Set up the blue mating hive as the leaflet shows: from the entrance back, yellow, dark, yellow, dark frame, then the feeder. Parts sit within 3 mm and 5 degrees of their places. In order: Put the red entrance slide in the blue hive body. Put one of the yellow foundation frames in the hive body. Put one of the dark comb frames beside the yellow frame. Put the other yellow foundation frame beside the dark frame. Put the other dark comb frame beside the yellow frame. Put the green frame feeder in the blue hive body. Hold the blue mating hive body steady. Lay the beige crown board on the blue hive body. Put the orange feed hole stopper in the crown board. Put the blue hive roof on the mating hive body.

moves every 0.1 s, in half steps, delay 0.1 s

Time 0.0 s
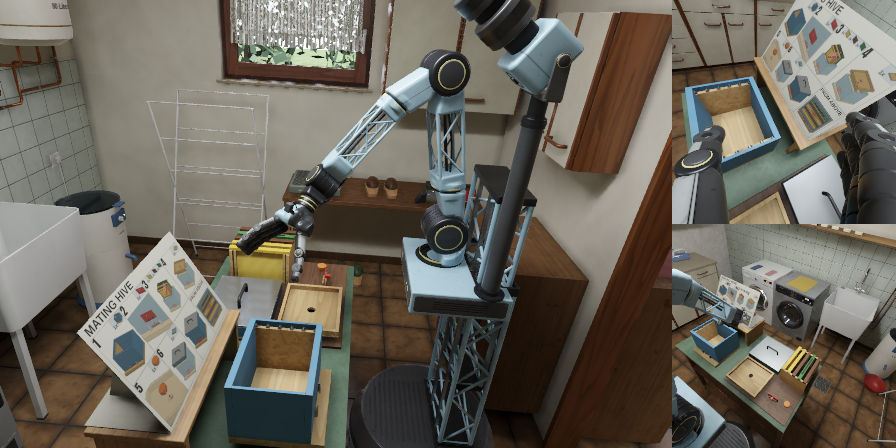C527 R461660506451564441416483552152t500408676i530590678m500590678r470590678e577535563

hold
R500496500
R500490500e500490500
R500478500e498478500
R500468500e498466500
R500458500e502460500
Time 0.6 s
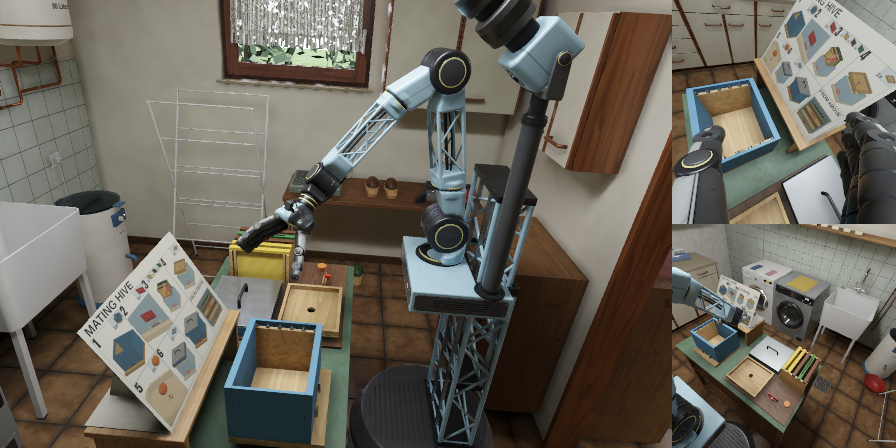C527 R461657506451564441416483552152t500408676i530590678m500590678r470590678e577533563

R500450500e506456501
R500446500e508454500
R500450500e506456499
R500458500e500458500
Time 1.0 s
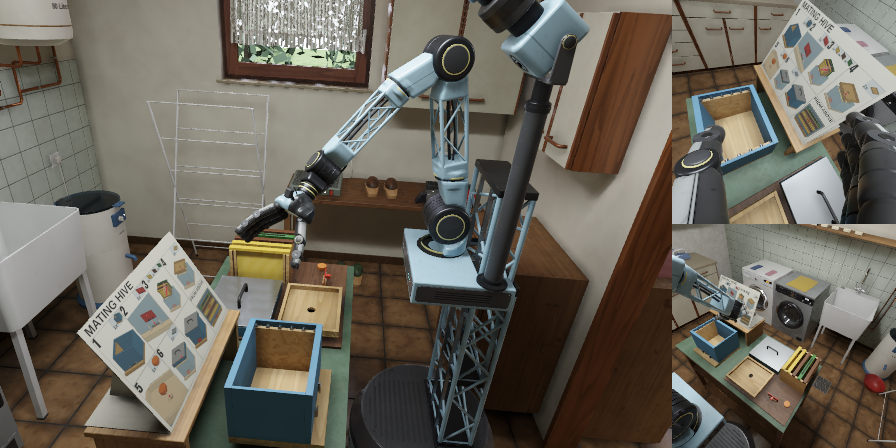C527 R461648506451564441416483552152t500408676i530590678m500590678r470590678e578524563

R500460502e498458500
R500456502e500456500
R500456500e498456500
R500456500e498456500
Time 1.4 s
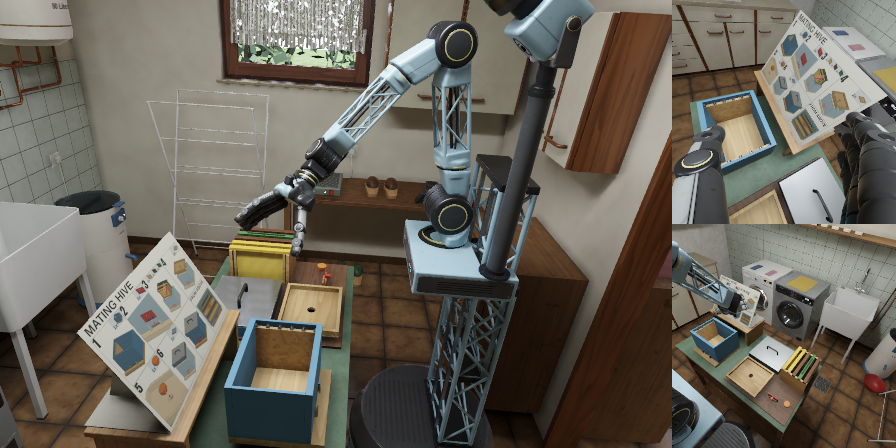C527 R461638506451564441416483552152t500408676i530590678m500590678r470590678e578516562

R500456500e500456500
R500458500e500456502
R502456500e500456500
R500456500e500456500
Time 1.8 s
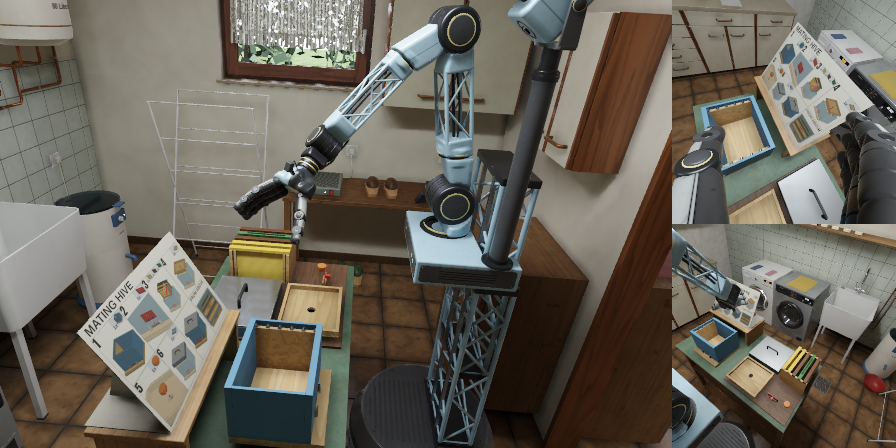C527 R461629506451564441416483552152t500408676i530590678m500590678r470590678e578507563

R500454500e500456500
R500456500e500456500
R500458500e498456500
R500458500e498456500
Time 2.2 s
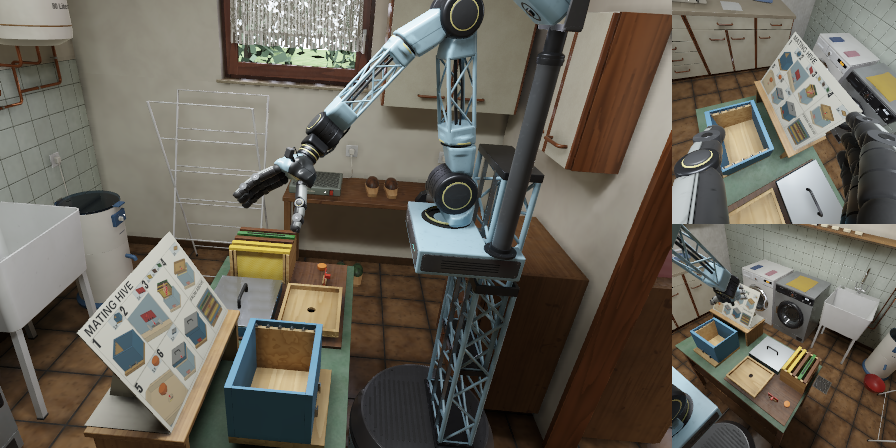C527 R461620506451564441416483552152t500408676i530590678m500590678r470590678e578497563

R500456500e500456500
R500456500e500456500
R500456500e500456500
R500460500e496456501
